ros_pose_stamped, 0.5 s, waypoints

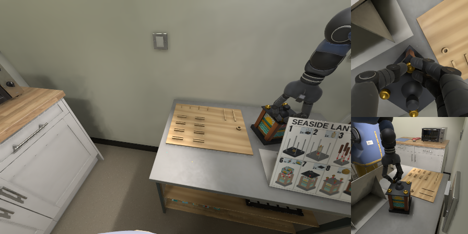R 720 -298 190, 0 0 -100, 43 90 0, 7, tips 0 -16 176, 15 11 175, -15 16 178. Base. Camera 134 21 611, 70 24 -68, 32 -95 0
pose: {position: {x: 0.7203, y: -0.2980, z: 0.1895}, orientation: {x: -0.222, y: -0.975, z: 0.000, w: 0.001}}
gripper: {position: 0.0068}
thumb: {thumb_x: 0.0000, thumb_y: -0.0157, thumb_z: 0.1758}
index: {index_x: 0.0152, index_y: 0.0107, index_z: 0.1754}
middle: {middle_x: -0.0152, middle_y: 0.0164, middle_z: 0.1783}
base: {forward: 0.0000, left: 0.0000, turn_left: 0.000}

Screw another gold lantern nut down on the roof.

pose: {position: {x: 0.7218, y: -0.2980, z: 0.1875}, orientation: {x: -0.223, y: -0.975, z: 0.000, w: 0.000}}
gripper: {position: 0.0259}
thumb: {thumb_x: 0.0000, thumb_y: -0.0237, thumb_z: 0.1768}
index: {index_x: 0.0152, index_y: 0.0255, index_z: 0.1780}
middle: {middle_x: -0.0152, middle_y: 0.0244, middle_z: 0.1780}
